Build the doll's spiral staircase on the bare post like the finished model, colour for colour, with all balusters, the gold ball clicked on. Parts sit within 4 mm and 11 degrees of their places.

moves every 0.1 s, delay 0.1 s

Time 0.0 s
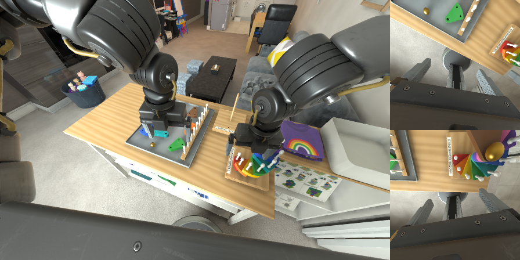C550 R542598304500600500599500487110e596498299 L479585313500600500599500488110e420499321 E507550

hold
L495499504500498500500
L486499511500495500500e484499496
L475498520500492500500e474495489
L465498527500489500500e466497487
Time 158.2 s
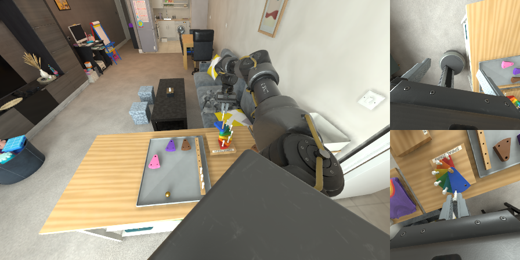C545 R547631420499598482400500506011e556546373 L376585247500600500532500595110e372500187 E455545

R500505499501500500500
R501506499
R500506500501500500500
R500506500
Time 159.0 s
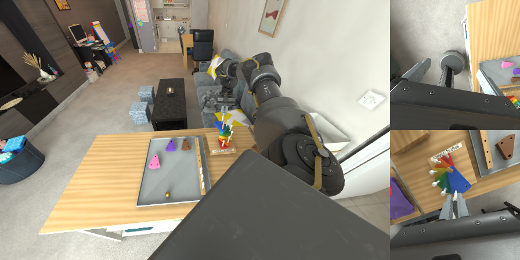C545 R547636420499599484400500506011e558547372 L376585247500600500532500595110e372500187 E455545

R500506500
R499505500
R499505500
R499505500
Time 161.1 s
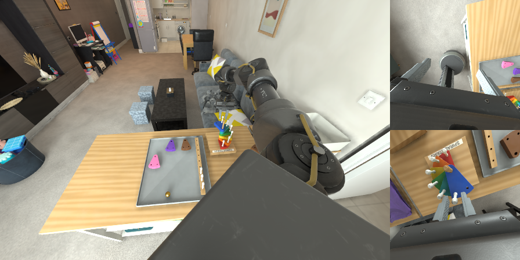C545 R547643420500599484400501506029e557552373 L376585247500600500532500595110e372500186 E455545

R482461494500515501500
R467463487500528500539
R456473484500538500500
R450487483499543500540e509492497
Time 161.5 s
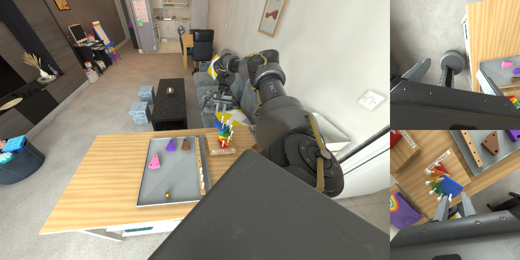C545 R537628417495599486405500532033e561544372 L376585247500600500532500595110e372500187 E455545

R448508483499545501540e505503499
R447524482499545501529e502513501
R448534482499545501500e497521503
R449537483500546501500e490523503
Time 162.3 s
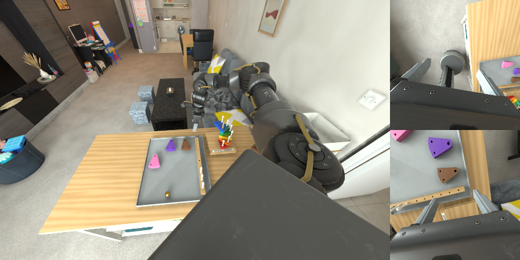C545 R495647402484599501503500600084e557554373 L376584247500600500532500595110e372500186 E455545

R449539483500545501500
R450538483500545501500
R451536483500544501500e447530493
R453535483500543501500e444528489
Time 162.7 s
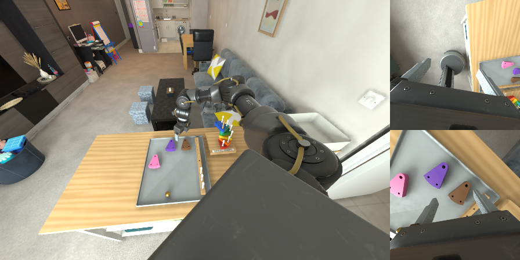C545 R475663396487599510562500578084e539567373 L376584247500600500532500595110e372500186 E455545

R459530485500538500500
R468525487501531500500
R477517491501522500500
R487511494500513501500
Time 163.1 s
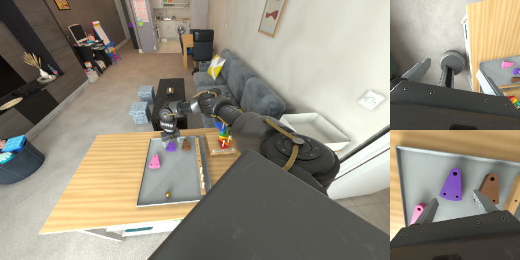C545 R459675390494599516592500539084e518577368 L376585247500600500532500595110e372500187 E455545

R495504498500506501500
hold
hold
R500500500
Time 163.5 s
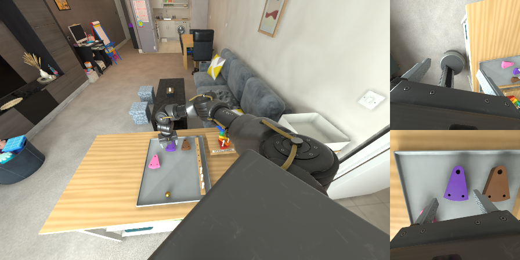C545 R456676389494598516595500531084e513580365 L376585247500600500532500595110e372500186 E455545

hold
hold
hold
hold
R500508500
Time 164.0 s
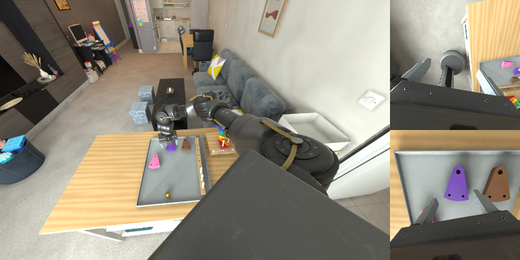C545 R457677389494598516595500531084e513580365 L376585247500600500532500595110e372500187 E455545

R500517501
R500521500
R499518500
R500515499
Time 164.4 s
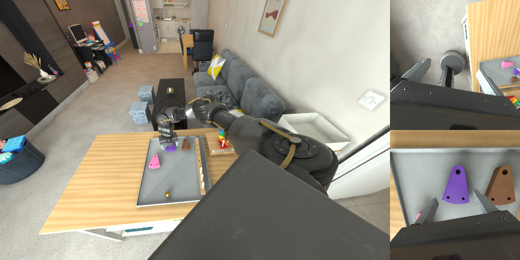C545 R457682389494598516595500531084e512584364 L376585247500600500532500595110e372500187 E455545

R500511500
R500506500
hold
R500500500
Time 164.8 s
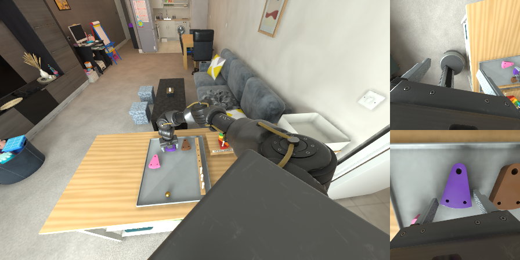C545 R456687389494598516595500531084e510587362 L376585247500600500532500595110e372500187 E455545

R500500500500500500467
hold
hold
hold
hold
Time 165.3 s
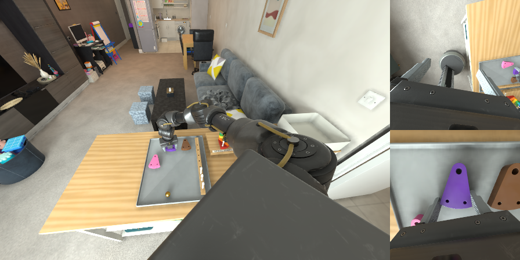C545 R456687389494598516595500531067e510587362 L376585247500600500532500595110e372500187 E455545

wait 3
R500487500
R502474501500497500500
R512467505500483500500e522473517
R522470507500467500500
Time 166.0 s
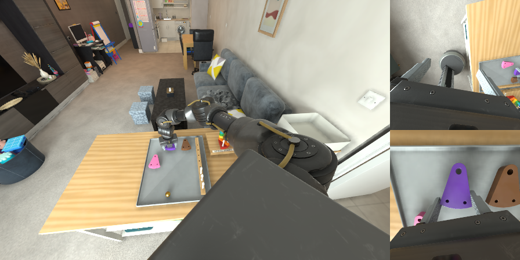C545 R457682389494598517595500532067e512584364 L376585247500600500532500595110e372500186 E455545

R531473510500456500500
R533475510500451500500
R534475511500449500500
R533476510500449499500e533473508
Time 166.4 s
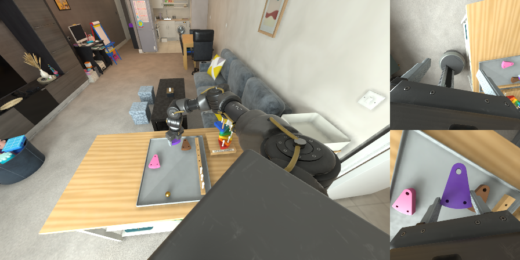C545 R467671393486598511563500578067e528573371 L376585247500600500532500595110e372500187 E455545

R534476510500449499500e530472505
R534475509500450500500e524474505
R535476509500450500500e520475503
R535476510500449500500
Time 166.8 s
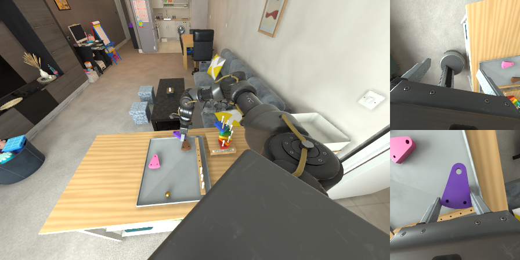C545 R481660397482598499496500600067e542562374 L376585247500600500532500595110e372500187 E455545

R536476511500449500500
R536476511500449499500
R535476510501449499500e504483500
R535475511501449500500e503487499
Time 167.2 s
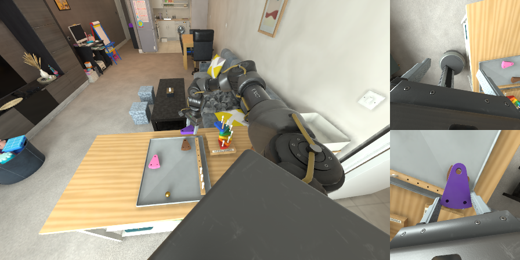C545 R496651401487598488431500573067e546553374 L376585247500600500532500595110e371500186 E455545

R537475511500449500500
R537475511500449499500
R537476512500449499500e499484499
R536476512500448499500e501483498
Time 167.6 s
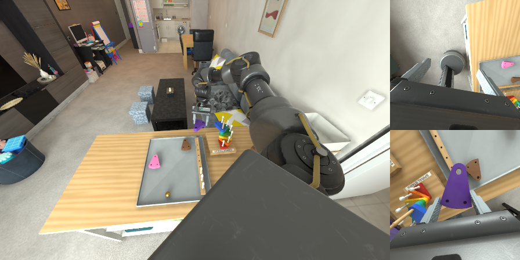C545 R510641405498598483400499510067e547546373 L376585247500600500532500595110e372500187 E455545

R536476512500449500500e504480497
R535477513500450500500e507479496
R534482512500453499500e510487497
R530489511500459499500
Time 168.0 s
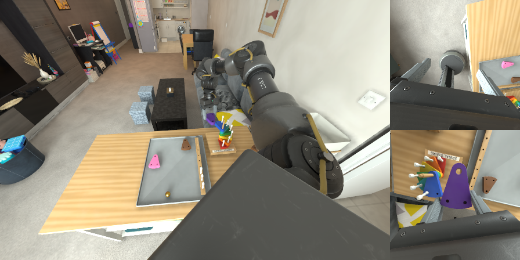C545 R525631411509599486419499441067e550538372 L376585247500600500532500595110e372500186 E455545

R523496509500468500500
R515501506500479500500e510501499
R507501503500489500500e507505500
Re503503500
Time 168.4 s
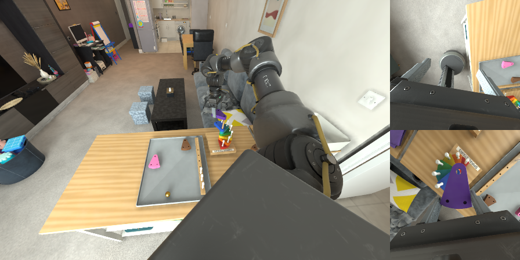C545 R535628414515598492454499411067e554536371 L376585247500600500532500595110e372500187 E455545

hold
hold
hold
hold
R500504501500501500500
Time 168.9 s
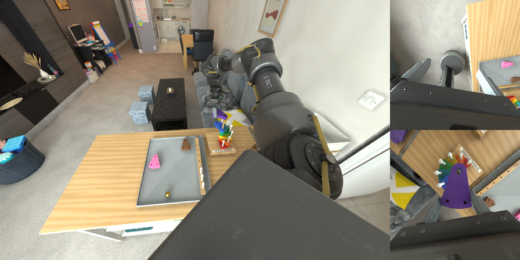C545 R536628415515598492457500410067e555537372 L376585247500600500532500595110e372500187 E455545

R501508501500502500500
R501510501
R500510500
R499509500
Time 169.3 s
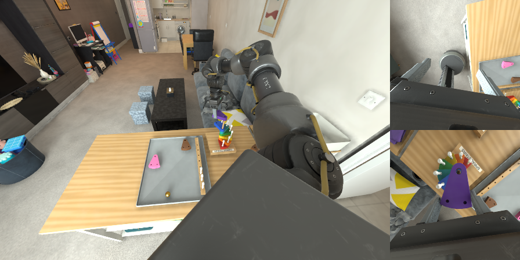C545 R536631415515598492455499410067e554539372 L376585247500600500532500595110e372500187 E455545

R500507500
R500504500e501507501
Re503505500
hold
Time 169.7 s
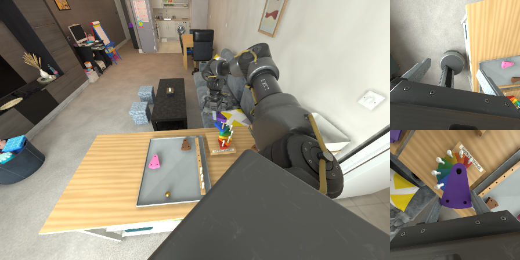C545 R536634415515598492455499410067e554541372 L376585247500600500532500595110e372500187 E455545

hold
hold
hold
R500505500
R500511499
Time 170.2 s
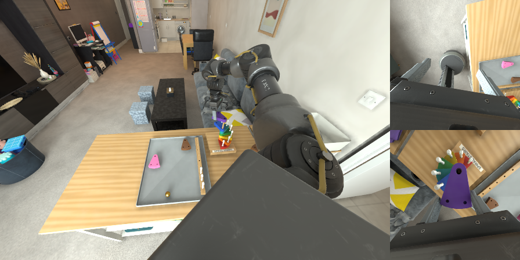C545 R536634415515599492455500410067e554541372 L376584247500600500532500595110e372500186 E455545

R500515499
R500515500
R500515500501500500500
R500514500
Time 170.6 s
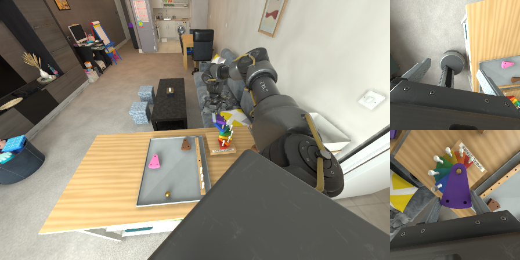C545 R536639415515598492455499410067e553544373 L376584247500600500532500595110e372500186 E455545

R500514500e500513501
R500514500e500515501
R500513500
R500511500
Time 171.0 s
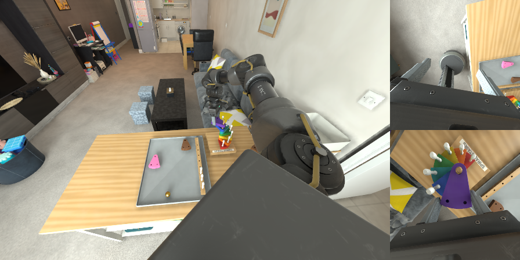C545 R536646415516599493455500410067e553549373 L376585247500600500532500595110e372500187 E455545

R500507500
R500505500
hold
R500500500500500500515
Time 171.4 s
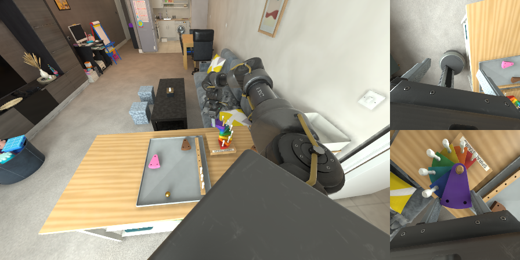C545 R536649415515599493455500411067e552552373 L376585247500600500532500595110e372500186 E455545

hold
hold
hold
R500500499
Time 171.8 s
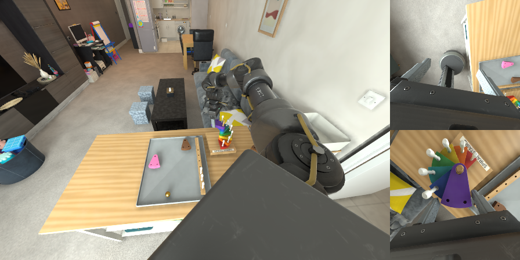C545 R536649415515599493455500411082e552552373 L376585247500600500532500595110e372500186 E455545

hold
hold
hold
R500486500
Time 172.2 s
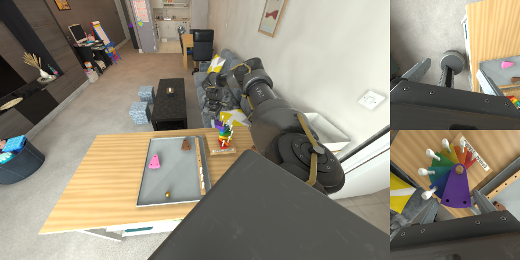C545 R536649415515599493455500411082e552552373 L376585247500600500532500595110e372500187 E455545

R499471496500501500474
R493461482500504500500
R488459466500507500460
R484459454500510500466e527475492
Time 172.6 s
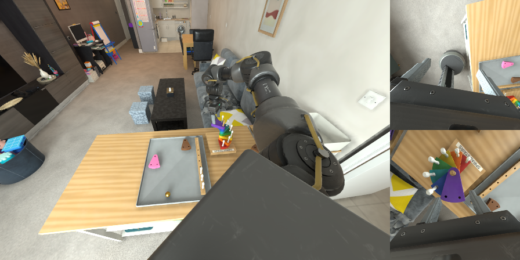C545 R534638410515599492452500412059e556546372 L376585247500600500532500595110e372500186 E455545

R482467448499511500500e522477492
R481490444499512499500e515490495
R479515443499513499500e507504499
R478531444499514500500
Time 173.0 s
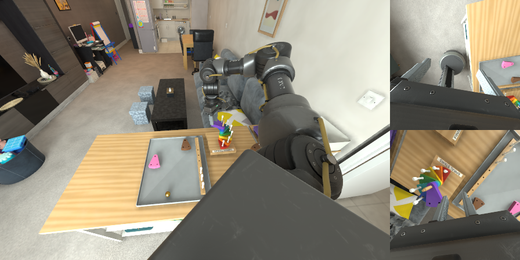C545 R526629390514599491439501421032e566538370 L376585247500600500532500595110e372500187 E455545

R478536445499513500500
R479538445499513500500
R479539446499513500500
R479539445499512501500
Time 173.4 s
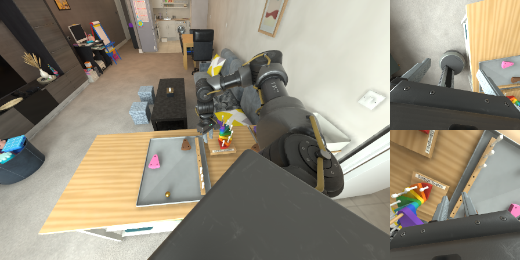C545 R518643367512599488426501433032e563545371 L376584247500600500532500595110e372500186 E455545

R481537446499511501500
R484533451499510501500
R488527460499509500500
R492519471499506500500
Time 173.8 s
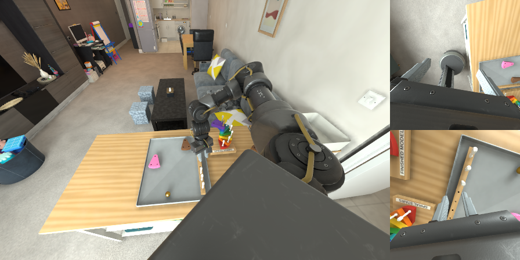C545 R511657347510598486416501445032e553555373 L376585247500600500532500595110e372500187 E455545

R495512481500504501500
R498505491500502501500
hold
R500500500
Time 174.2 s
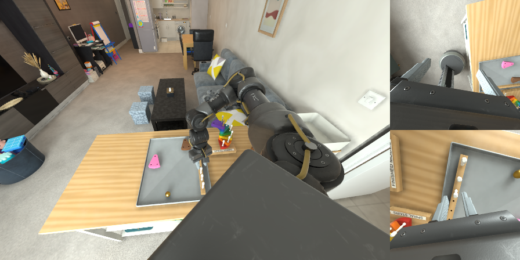C545 R509661340509598485414500449032e548560374 L376585247500600500532500595110e372500187 E455545

hold
hold
hold
R500508500
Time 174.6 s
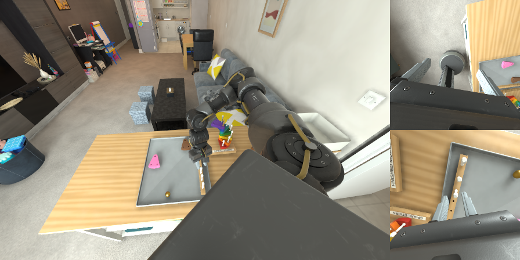C545 R509662341509598485414500449032e548560373 L376585247500600500532500595110e372500186 E455545

R500515500
R500518500
R500516500
R500513500
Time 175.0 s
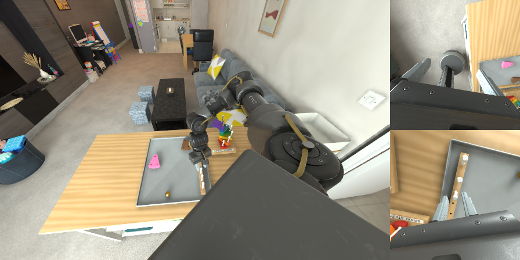C545 R509667341509598485414500449032e547563373 L376585247500600500532500595110e372500187 E455545

R500510500
R500505500
hold
hold
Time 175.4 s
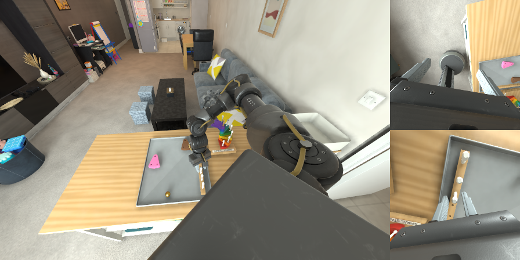C545 R509671341509598485414500449032e546566373 L376585247500600500532500595110e372500187 E455545

R500500500500500500468
hold
hold
hold
hold
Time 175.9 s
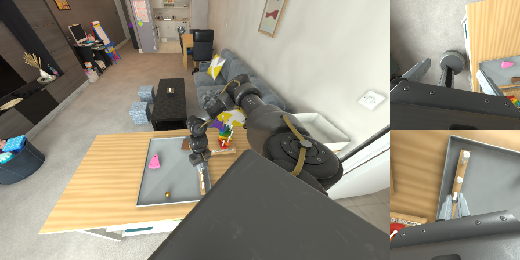C545 R509671341509598485414500449012e546566373 L376585247500600500532500595110e372500186 E455545

hold
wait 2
R500485500
R501470503
R506460518e519469501
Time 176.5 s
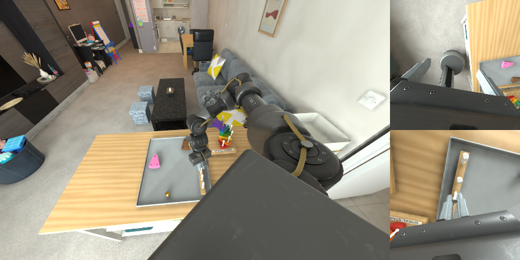C545 R509667341509598485414500449011e547565373 L376585247500600500532500595110e372500186 E455545

R511458534
R515457546
R517458550
R518457552
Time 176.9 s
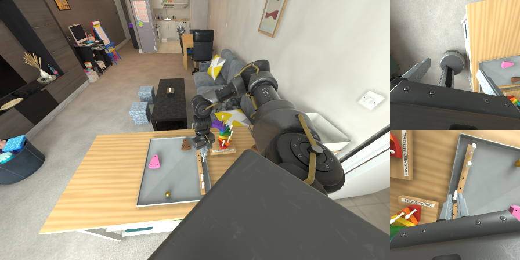C545 R513650355508598485414499449011e558553373 L376585247500600500532500595110e372500187 E455545

R519456549
R520455548e515473493
R521456549e508472494
R522463553e500475496
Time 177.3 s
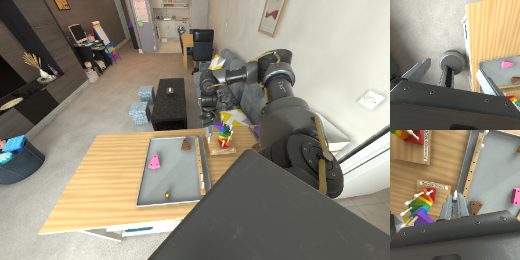C545 R521632375508598484414499449011e568543369 L376585247500600500532500595110e372500186 E455545

R523474557e491480499
R524486562e483486502
R524496563
R522505557
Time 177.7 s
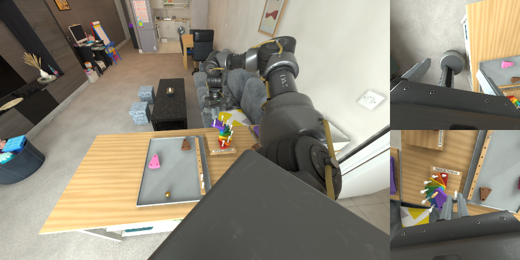C545 R531622399508598484414499450011e567535369 L376585247500600500532500595110e372500187 E455545

R518509549
R512509534
R507506521
R504504510
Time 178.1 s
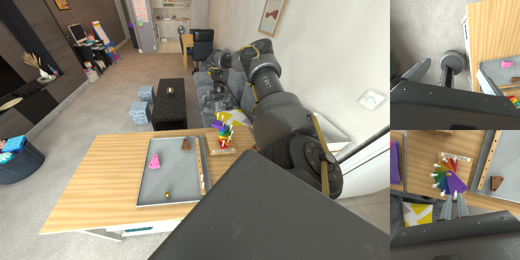C545 R537625416508598484414499450011e554537371 L376585247500600500532500595110e372500186 E455545

hold
hold
R500500500
hold
